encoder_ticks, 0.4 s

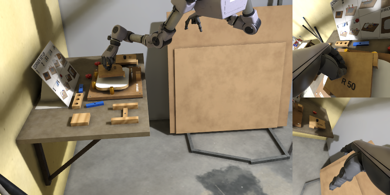R joints -16 26 135 18 -78 13, 384 -324 207, 0 -1 -100, 100 8 0, 96, tips 15 -12 123, 26 105 124, 5 106 126, -11 40 66, -27 38 59. L joints 30 -5 56 -41 -92 99, 554 333 107, 0 1 -100, 9 -100 -1, 13, tips 15 -32 124, 22 -60 125, 5 -61 125, -12 -43 56, -28 -40 51. Torso joints 658. Base. Camera -827 1429 876, 61 -62 -50, -73 -68 -5
1867,2339,3580,2251,1156,2201,96,15,-12,123,26,105,124,5,106,126,-11,40,66,-27,38,59,2389,1991,2688,1576,1005,3170,13,15,-32,124,22,-60,125,5,-61,125,-12,-43,56,-28,-40,51,658,0,0,2048

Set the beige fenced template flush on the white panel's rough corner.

1870,2335,3579,2249,1152,2197,96,16,-12,123,26,105,125,5,105,126,-11,40,66,-27,38,59,2388,1992,2692,1578,1005,3168,0,18,-58,113,21,-47,120,5,-47,119,-12,-43,56,-27,-40,51,658,-13,-7,1989
